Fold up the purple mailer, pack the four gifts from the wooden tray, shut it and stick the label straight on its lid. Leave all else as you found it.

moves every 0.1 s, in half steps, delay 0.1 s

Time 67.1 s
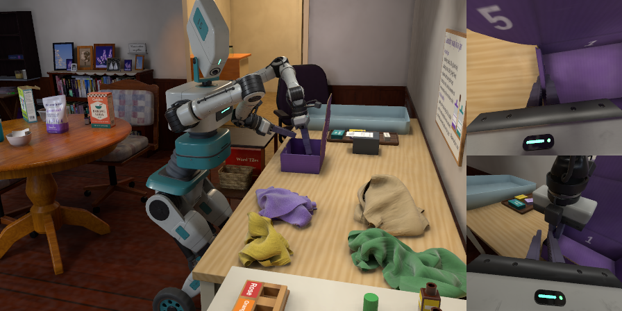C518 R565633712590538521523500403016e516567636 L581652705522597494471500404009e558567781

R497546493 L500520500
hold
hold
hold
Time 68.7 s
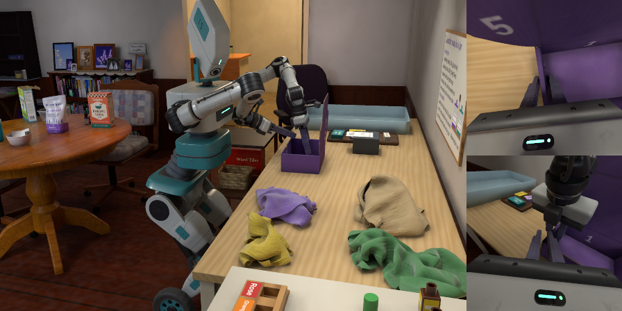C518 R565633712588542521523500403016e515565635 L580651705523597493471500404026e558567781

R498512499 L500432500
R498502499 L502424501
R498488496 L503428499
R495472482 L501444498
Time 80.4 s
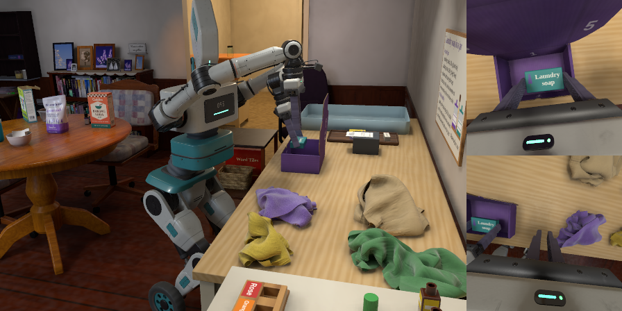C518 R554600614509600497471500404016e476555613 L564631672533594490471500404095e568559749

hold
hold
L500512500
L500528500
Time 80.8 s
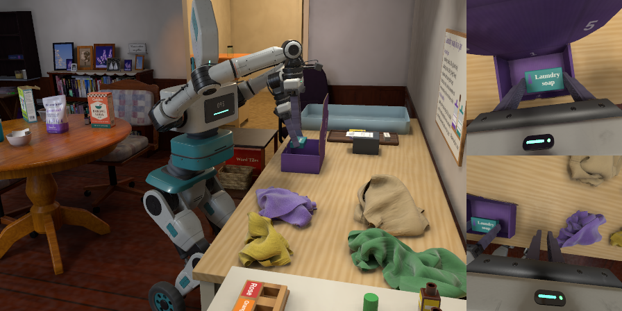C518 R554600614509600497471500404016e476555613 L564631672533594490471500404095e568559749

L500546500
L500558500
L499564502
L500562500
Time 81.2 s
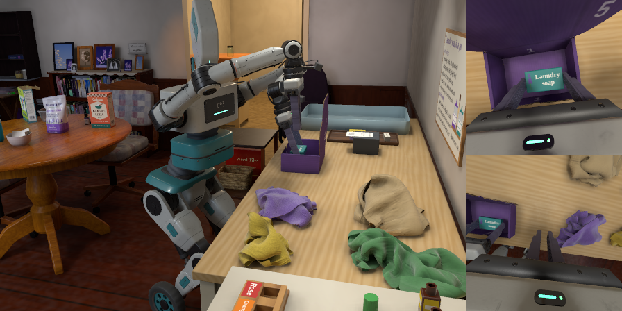C518 R554600614509600497471500404016e476555613 L564642673533594490471500404095e570563748

L500550500
L498534499
L499516502
hold
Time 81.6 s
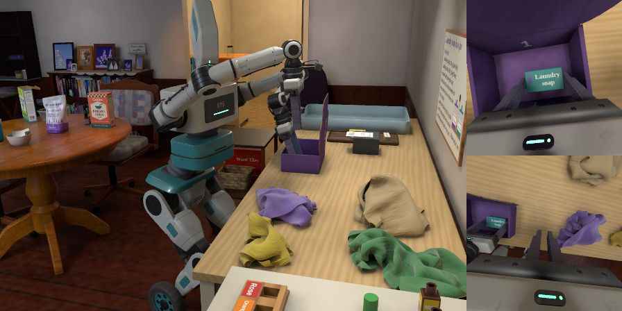C518 R554600614509600497471500404016e476555613 L564652672533594490471500404095e572568745

L500500500
hold
L500500500500500500509
hold
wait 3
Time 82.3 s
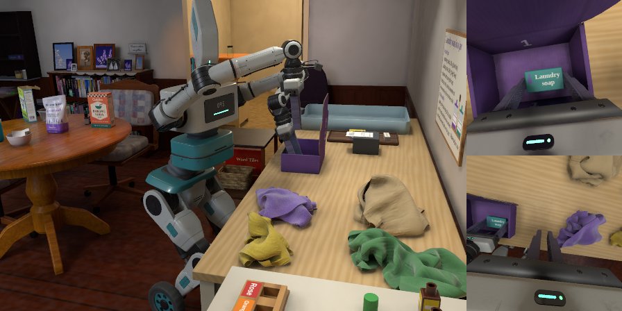C518 R554600614509600497471500404016e476555613 L564652673533594490471500404099e572569745

hold
L500496500
L500482500e495486504
L500464500e493478507
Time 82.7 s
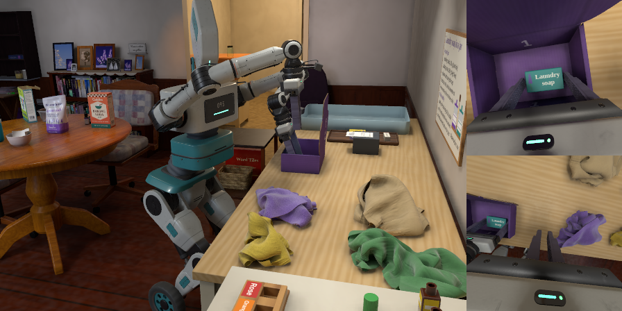C518 R554600614509600497471500404016e476555613 L564651673533594490470500404104e572568745

L500442500e489472512
L502426501500498500500
L502424511500496500500
L507434526502492501500
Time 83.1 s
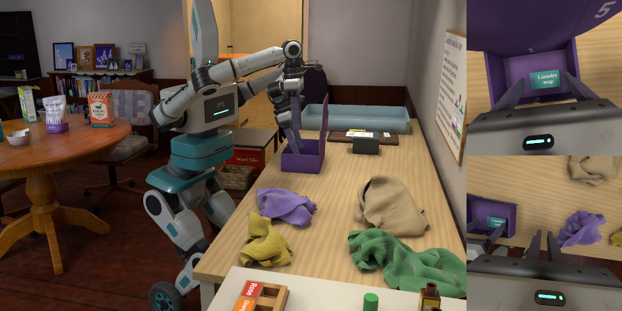C518 R554600614509600497471500404016e476556613 L564638673533594490471500404104e570562748

L517458557501482498500
L527480585502474497500
L533494606502468497500e497500580
L534498611502464497500e494504585
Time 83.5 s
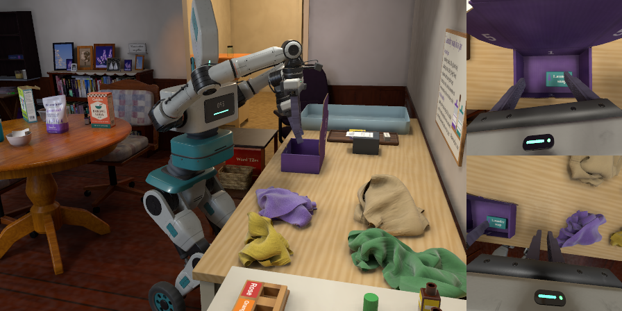C518 R554600614509600497471500404016e476555613 L569630687535593496486501401104e569559759

L535500614503464495500
L535500614505464496500
L540500610505464496500
L546502605505464496500
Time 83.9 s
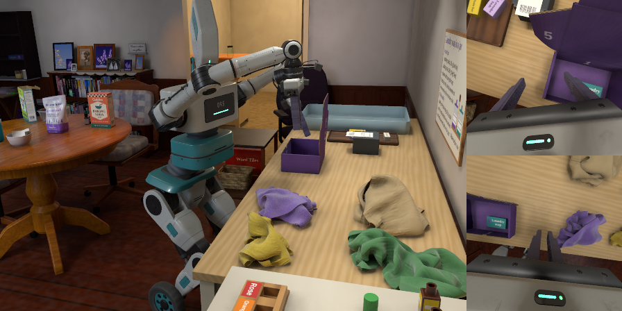C518 R554600614509600497471500404016e476555613 L577629712538592507513502401104e568563779

L555502599505462496500e484532568
L560502595505462496500e482532560
L568500589503464495500e484534549
L575500583503464495500e489532538
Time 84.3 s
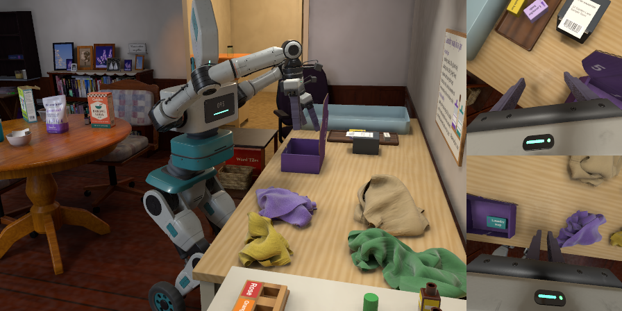C518 R554600614509600497471500404016e476556613 L589630733536591519540503408104e564571794

L581502577503464495500e492522523
L590502571503464495500
L596502566504464493500
L598504565506464494500
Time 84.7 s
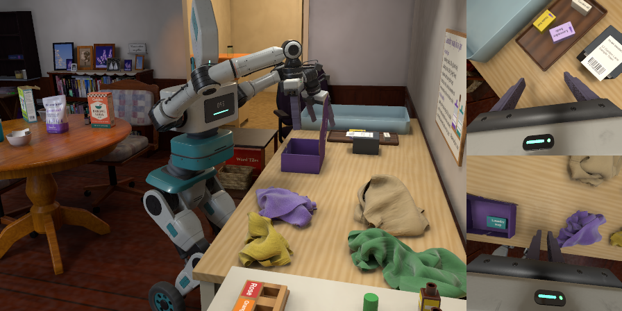C518 R554600614509600497471500404016e476555613 L607630750532590529563503423104e562576801

L601502562503464495500
L601502562503464495500
L601502562504464493500e519486460
L600502559504466493500
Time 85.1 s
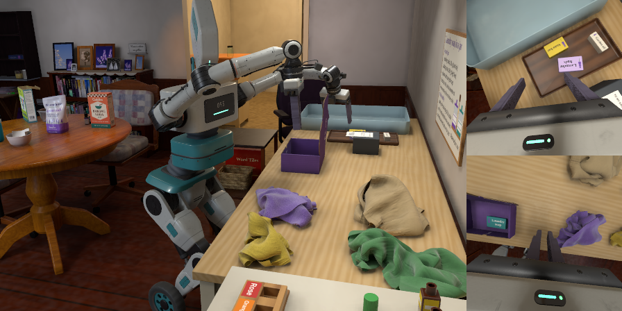C518 R554600614509600497471500404016e476555613 L628631763524589539582503443104e565577797

L595500556503468492500
L590500552503470492500
L577500544504474493500
L560500533503480495500
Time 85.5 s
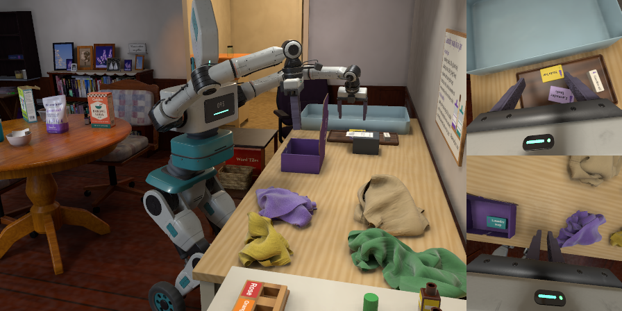C518 R554600614509600497471500404016e476555613 L647631776515588546594501466104e571575784

L537500517502490497500
L516500506502496497500
hold
hold
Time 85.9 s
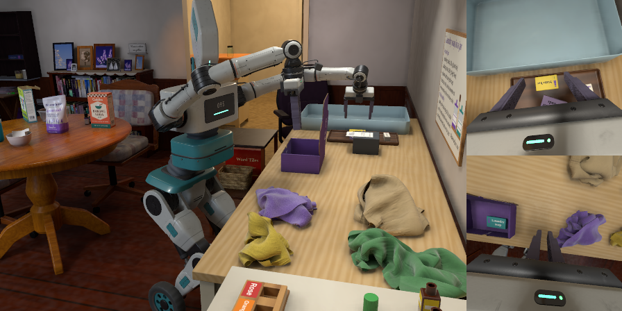C518 R554600614509600497471500404016e476555613 L653631779513587548596500473104e574577773

L503510499501502498492
L501524498
L501544498
L499556497
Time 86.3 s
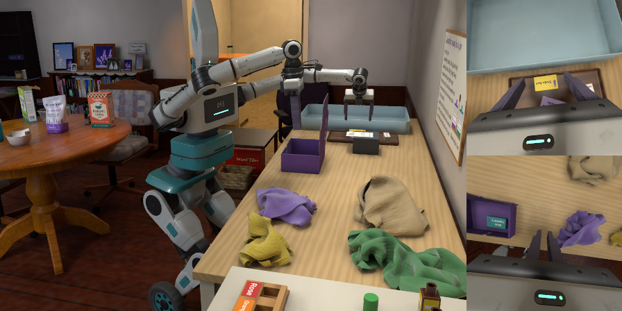C518 R554600614509600497471500404016e476556613 L653635779514586548596500472104e574578774

L499558497
L500554500
L500548500
L500538500
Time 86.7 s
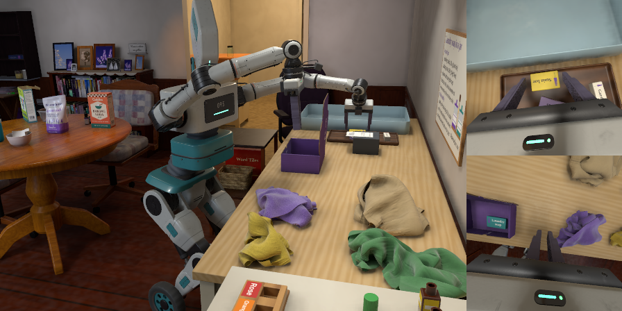C518 R554600614509600497471500404016e476556613 L653647779514586549596500472096e575583776

L500520500
L501506498
hold
hold
L500500500500500500497
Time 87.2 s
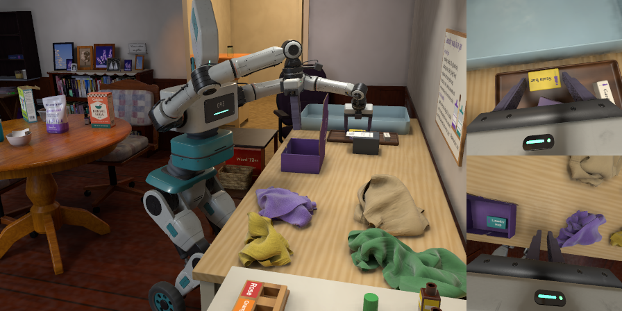C518 R554600614509600497471500404016e476556613 L654651778514586548596500472096e575585776

hold
hold
L500500500500500500497
hold
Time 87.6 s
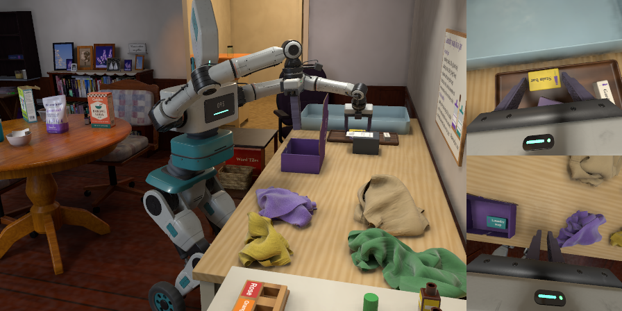C518 R554600614509600497471500404016e476556613 L654651778514586548596500472090e575585776

L500500500500500500497
hold
L500500500500500500497
hold
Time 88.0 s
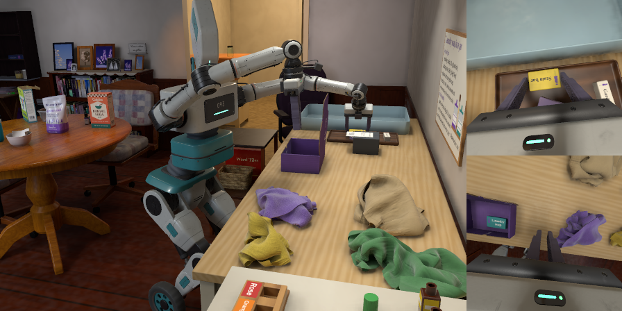C518 R554600614509600497471500404016e476556613 L654651778514586548596500472084e575585776

L500500500500500500497
hold
L500500500500500500497
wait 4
L500482500
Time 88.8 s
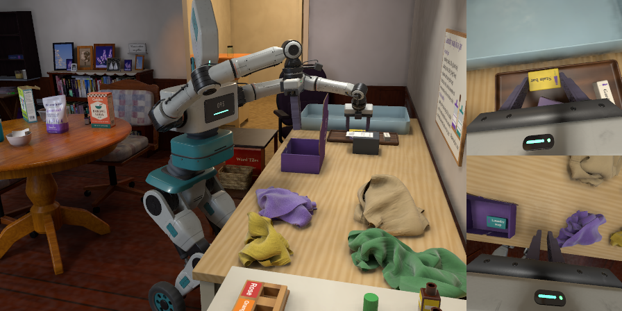C518 R554600614509600497471500404016e476556613 L654651778514586548596500472080e575585776

L500462500
L500438500
L497424498
L488424492500504500500
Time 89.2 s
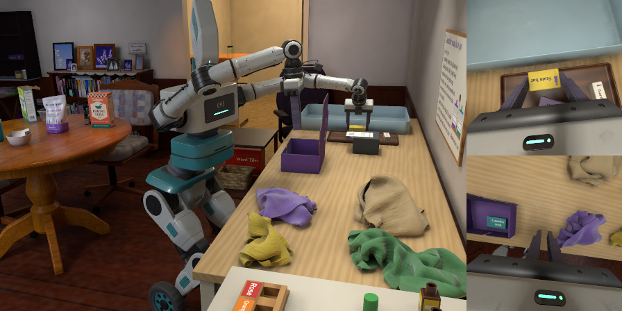C518 R554600614509600497471500404016e476556613 L654644779514586548596500472080e575582776

L475438483500510500500
L454462472500518500500
L434484459500524500500
L422496448502530501500
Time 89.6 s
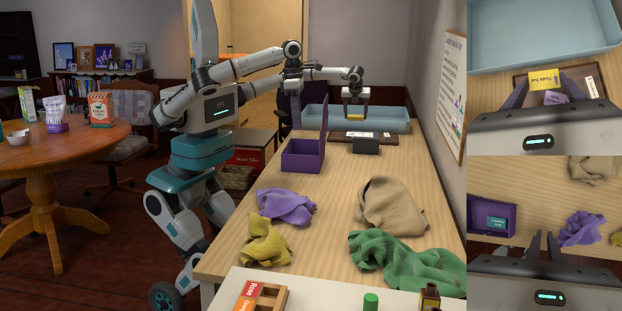C518 R554600614509600497471500404016e476556613 L648630775518587547594499465080e571576782

L412500441501532503500
L407500438499534502500e476504547
L405502437499534502500e480504537
L403502436501534503500e486502524
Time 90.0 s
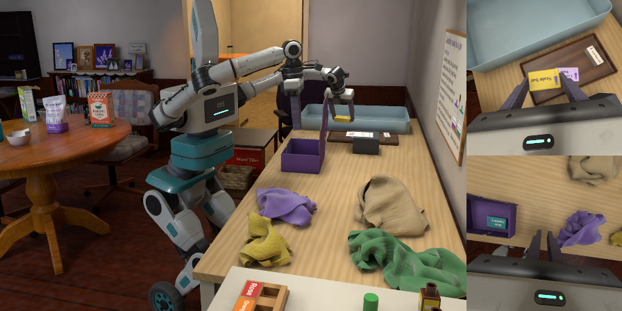C518 R554600614508600497471500404016e476555613 L629630762530586541582499443080e566577796

L404502434501536503500e490500515
L408502432499536504500e495494504
L411502431499534504500
L420502425501534503500
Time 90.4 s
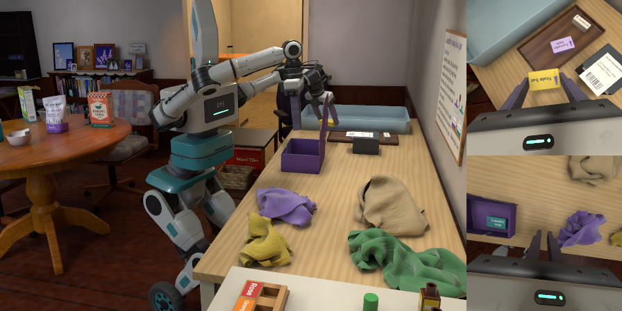C518 R554600614508600497471500404016e476556613 L609630748540586532564499423080e563577799

L427502418499536502500
L436502412499536502500e514466454
L444504408501536503500e515460441
L454502400501536503500e518462430
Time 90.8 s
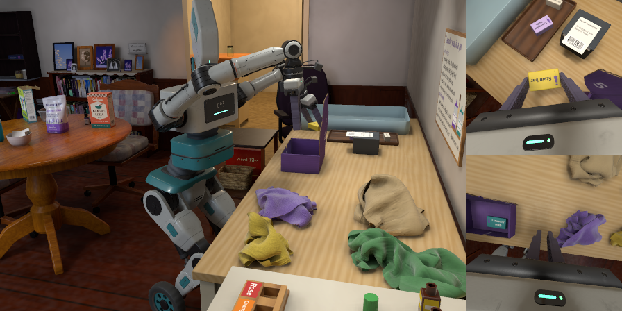C518 R554600614508600497471500404016e476555613 L593630731547586521541499409080e565571792

L461502393499536502500e518468423
L470502389499536502500e514472421
L478504385499536502500e512478417
L484502379499536502500e509484415
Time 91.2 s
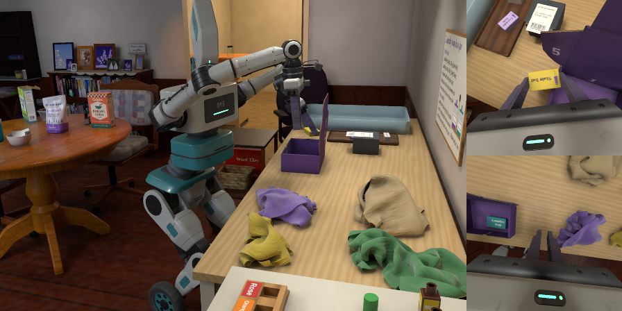C518 R554600614509600497471500404016e476555613 L584630709551586508515500401080e569564776

L485502377499536502500e505490417
L485500377499536502500e503496420
L484500379499536502500e500498423
L486502397497530501500
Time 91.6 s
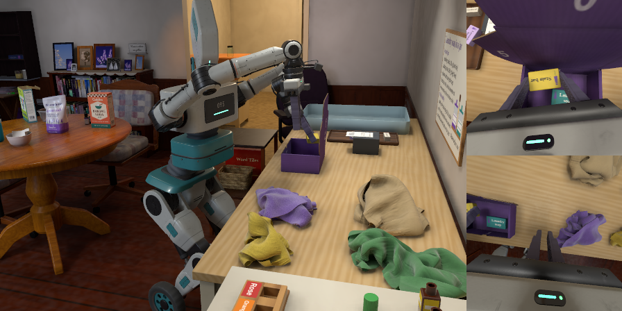C518 R554600614509600497471500404016e476556613 L581630683550586495488501401080e570561757

L490502424497524501500
L495500456497514501500
L498500482
hold
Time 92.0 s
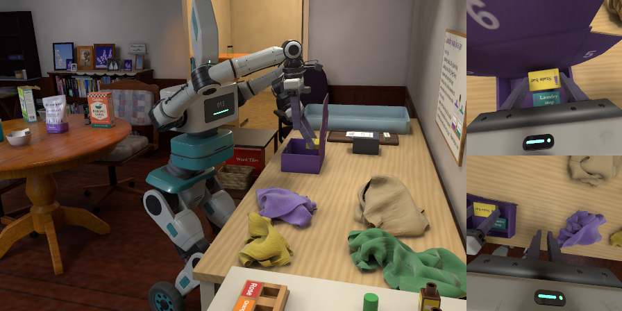C518 R554600614509600497471500404016e476555613 L578630666548587486471500404080e569562746

hold
L501512503
L501526503
L500544500
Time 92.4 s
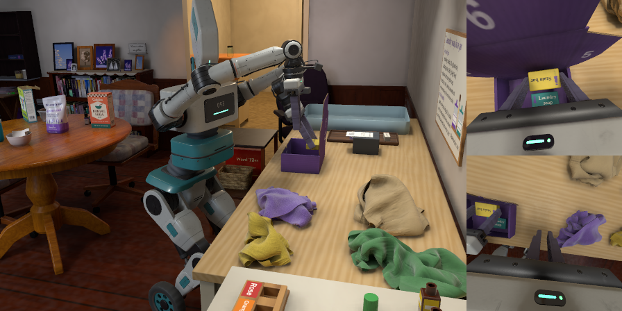C518 R554600614509600497471500404016e476555613 L578631666548587485471500404080e570562746

L500558500
L500566500
L500564500e506522484
L497550501
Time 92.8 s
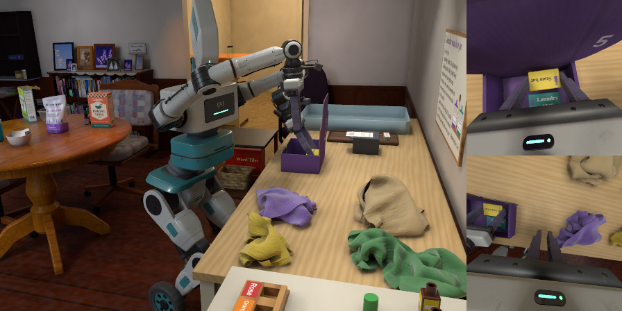C518 R554600614509600497471500404016e476555613 L578643666548587485471500404080e572567744

L497532501500502500500
L500516500
hold
L500500500
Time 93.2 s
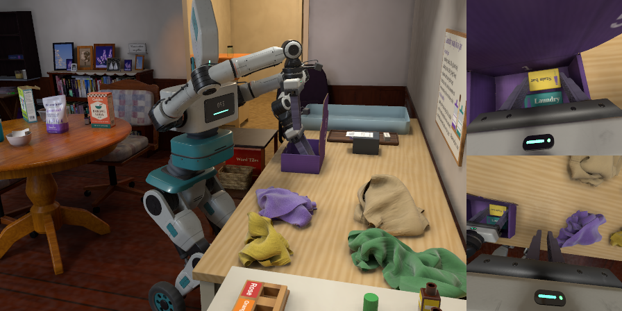C518 R554600614509600497471500404016e476555613 L578651666548587485470500404080e573570743

hold
L500500500500500500509
hold
hold
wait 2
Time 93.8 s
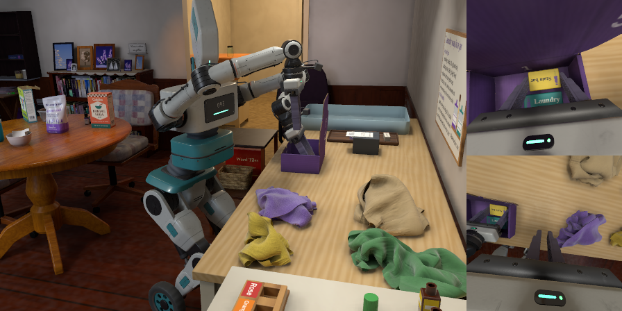C518 R554600614509600497471500404016e476555613 L578652666548587485470500404088e573570743

hold
L500496500
L500482500
L500462500
L500438500
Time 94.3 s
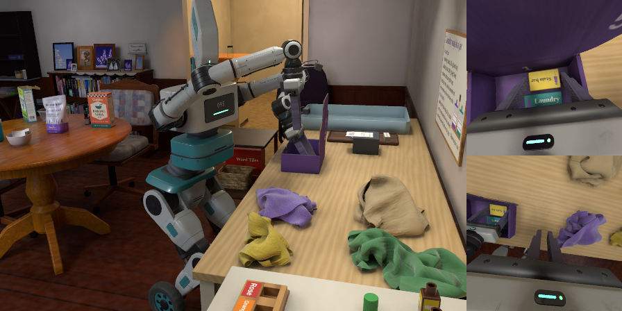C518 R554600614509600497471500404016e476555613 L578650666548587485470500405089e572570743

L502422504
L501426517500496500500
L501440539500490500500
L505464573501482503500e496480557
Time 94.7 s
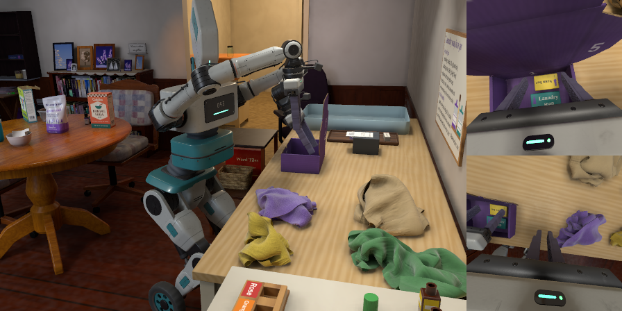C518 R554600614509600497471500404016e476555613 L578635667548587485471500404089e571564747

L508486601499476504500e499492581
L508498618499474504500e499506593
L508502623499472504500e495514598
L508502623499470504500
